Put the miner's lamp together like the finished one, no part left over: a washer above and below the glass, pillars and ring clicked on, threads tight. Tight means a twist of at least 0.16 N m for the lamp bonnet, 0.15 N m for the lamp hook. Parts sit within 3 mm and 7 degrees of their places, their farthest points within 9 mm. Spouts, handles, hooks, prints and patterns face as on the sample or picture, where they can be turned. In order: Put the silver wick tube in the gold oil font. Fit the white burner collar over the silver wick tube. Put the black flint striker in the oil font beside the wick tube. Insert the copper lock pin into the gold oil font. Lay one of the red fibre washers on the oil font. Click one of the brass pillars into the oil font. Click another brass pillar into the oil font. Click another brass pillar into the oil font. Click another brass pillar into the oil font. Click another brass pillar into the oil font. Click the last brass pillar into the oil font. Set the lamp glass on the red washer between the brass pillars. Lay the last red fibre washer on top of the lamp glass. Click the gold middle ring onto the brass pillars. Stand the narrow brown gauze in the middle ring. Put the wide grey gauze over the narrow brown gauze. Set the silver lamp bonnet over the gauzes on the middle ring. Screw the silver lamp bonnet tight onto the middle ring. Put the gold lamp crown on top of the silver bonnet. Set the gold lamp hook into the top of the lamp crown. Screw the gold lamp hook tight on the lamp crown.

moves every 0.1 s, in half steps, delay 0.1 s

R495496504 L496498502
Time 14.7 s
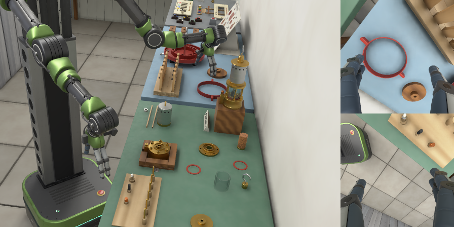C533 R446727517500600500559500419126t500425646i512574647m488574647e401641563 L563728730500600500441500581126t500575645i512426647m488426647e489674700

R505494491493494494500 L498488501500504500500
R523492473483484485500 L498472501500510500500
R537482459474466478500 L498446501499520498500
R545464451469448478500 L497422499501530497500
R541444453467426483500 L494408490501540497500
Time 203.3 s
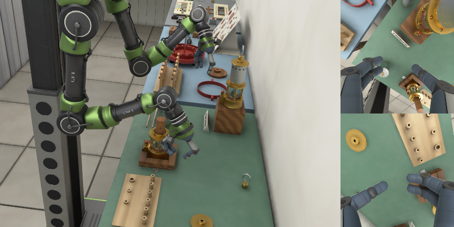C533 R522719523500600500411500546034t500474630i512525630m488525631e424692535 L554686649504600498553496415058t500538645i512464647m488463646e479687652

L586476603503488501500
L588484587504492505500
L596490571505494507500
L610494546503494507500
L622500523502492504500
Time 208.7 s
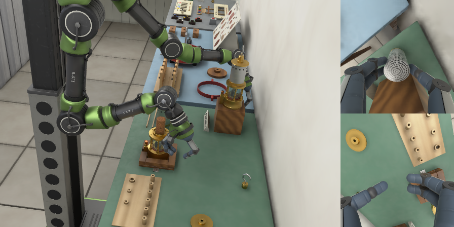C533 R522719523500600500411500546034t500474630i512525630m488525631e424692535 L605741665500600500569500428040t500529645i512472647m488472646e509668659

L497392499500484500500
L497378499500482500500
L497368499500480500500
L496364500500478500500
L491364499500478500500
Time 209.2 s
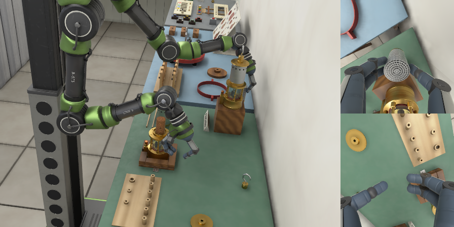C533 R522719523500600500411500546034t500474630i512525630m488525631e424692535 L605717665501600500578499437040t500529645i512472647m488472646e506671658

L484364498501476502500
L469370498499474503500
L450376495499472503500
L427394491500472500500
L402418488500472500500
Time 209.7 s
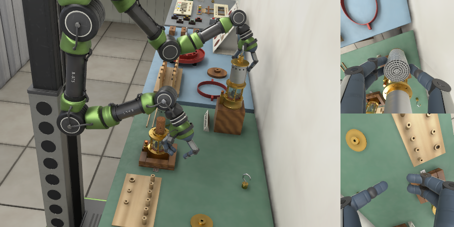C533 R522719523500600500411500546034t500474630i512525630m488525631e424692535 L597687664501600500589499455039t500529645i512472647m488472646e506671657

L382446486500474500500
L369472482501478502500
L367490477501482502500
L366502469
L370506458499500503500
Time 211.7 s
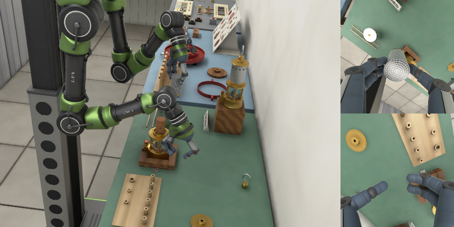C533 R522719523500600500411500546034t500474630i512525630m488525631e425692535 L517680599500600500548500412039t500529645i512472647m488472646e461692638

L443492377498526501500
L441496377498526501500
L448518396498526501500
L463548426498524501500
L480566461498520501500
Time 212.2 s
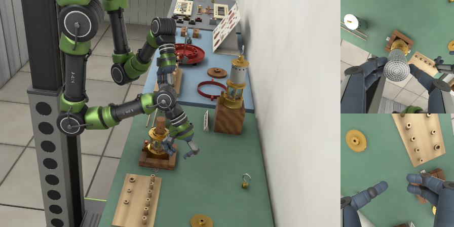C533 R522719522500600500411500546034t500474630i512525630m488525631e425692535 L505680574500600500531500405039t500529645i512472647m488472646e462691630

L490564487498514501500
L497544497
L498524501
hold
L498502501
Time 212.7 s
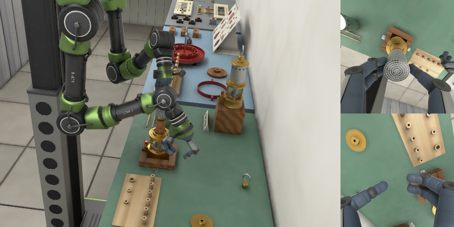C533 R522719523500600500411500546034t500474630i512525630m488525631e425692535 L504690571500600499523499403039t500529645i512472647m488472646e456692635

hold
hold
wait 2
L498500505
hold
hold
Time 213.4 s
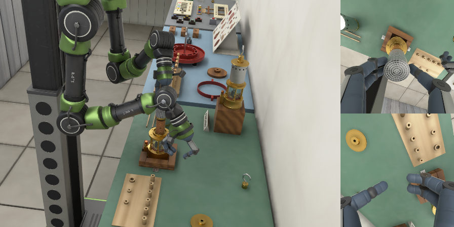C533 R522719523500600500411500546034t500474630i512525630m488525631e425692535 L504690571500600499523499403039t500529645i512472647m488472646e456692635

hold
L498518501501500497500
L496538502503500497500
L496566502
L496582502
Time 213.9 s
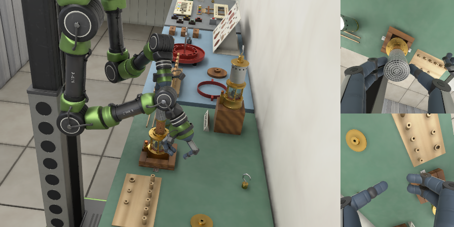C533 R522719522500600500411500546034t500474630i512525630m488525631e425692535 L504695571501600500523500403039t500529645i512472647m488472646e454693637

L498582501499500498500
L498566501
L498540501
hold
hold
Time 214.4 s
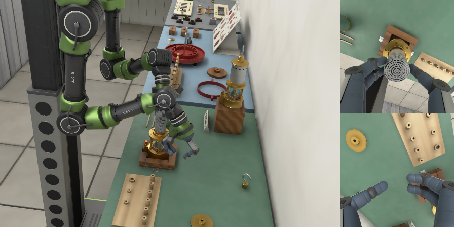C533 R522719523500600500411500546034t500474630i512525630m488525631e425692535 L504709571501600500523500403039t500529645i512472647m488472646e447693644

hold
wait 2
L499502503498500501500
L498506501
L498508501
L498506501
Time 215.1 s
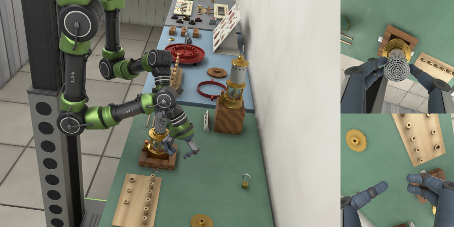C533 R522719523500600500411500546034t500474630i512525630m488525631e425692535 L504710571501600500524499403039t500529645i512472647m488472646e447693644

L498506501
hold
L496502502
hold
L496500502
hold
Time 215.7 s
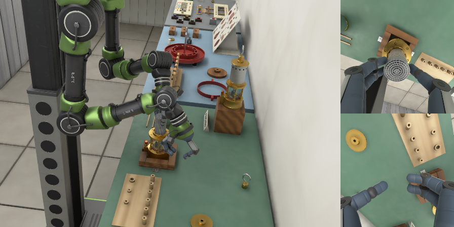C533 R522719523500600500411500546034t500474630i512525630m488525631e425692535 L504711571501600499523499403039t500529645i512472647m488472646e446693645

hold
L498496501t500496499i500504499m500503499
L498494501t500499500i500500501m500500501
Lt500501500i500498500m500498500
L498494501t500503500i500497500m500497500
L498482501t500504500i500497500m500496500
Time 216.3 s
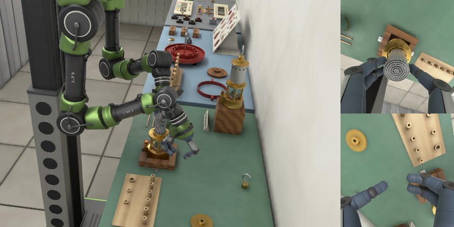C533 R522719523500600500411500546034t500474630i512525630m488525631e425692535 L504710571501600500523499403044t500531645i512470647m488470647e446693645

L498470501i500497500m500497500
L498462501t500502500i500497500
L496464502
L496476502t500501500m500499500
hold
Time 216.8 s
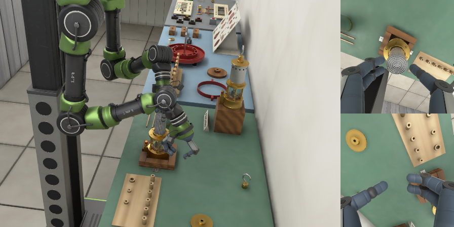C533 R522719523500600500411500546034t500474630i512525630m488525631e425692535 L504704571501600499524499403050t500534645i512467647m488467647e449693642

hold
hold
L498482505t500504500i500496500m500496500
L500466515t500513500i500488500m500487500
L504464546t500516500i500484500m500483500
L505476580
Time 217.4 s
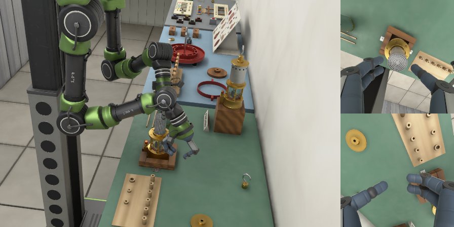C533 R522719523500600500411500546034t500474630i512525630m488525631e425692535 L504700572501600499523499403066t500542646i512459647m488459647e450693642

L506496610
L507510627501502502500
L508522635t500501500
L508524635t500501500
L509524632502500499500
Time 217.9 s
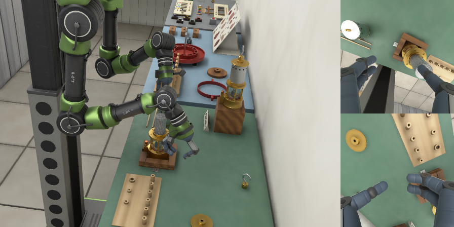C533 R521719523500600500411500546034t500474630i512525630m488525631e425692535 L506700594500600499523499403084t500551645i512450647m488450647e440693648

L509524632
L509526632
L510528634
L508538631503500501500
L508550620
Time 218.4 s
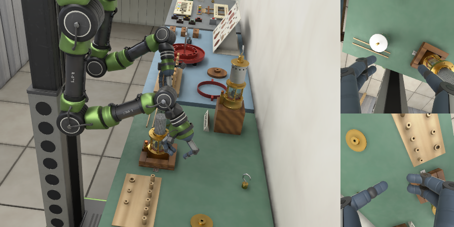C533 R522719523500600500411500546034t500474630i512525630m488525631e425692535 L508706623500600499523499403084t500551645i512450647m488450647e428691645

L505572586
L504586550
L500582522
L499562509
L499534503
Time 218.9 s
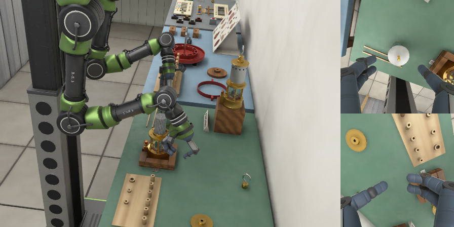C533 R522719523500600500411500546034t500474630i512525630m488525631e425692535 L510722640500600499523499403084t500551645i512450647m488450647e425690639

hold
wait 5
L497500499
hold
hold
hold
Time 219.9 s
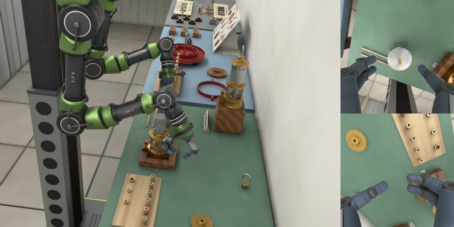C533 R522719523500600500411500546034t500474630i512525630m488525631e425692535 L510725640500600500523500403084t500551645i512450647m488450647e424690639

L496506491
L496516484
L497540486
L497560493
L497572499
L497566499
